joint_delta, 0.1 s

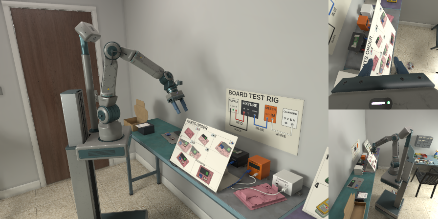R joints 38 6 42 122 -47 41 -96, 512 -75 358, 37 -40 -84, -74 -68 0, 60. Torso joints 598. Base. Camera 332 -1324 701, 6 97 -26, 100 -7 -4

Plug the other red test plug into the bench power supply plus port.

done
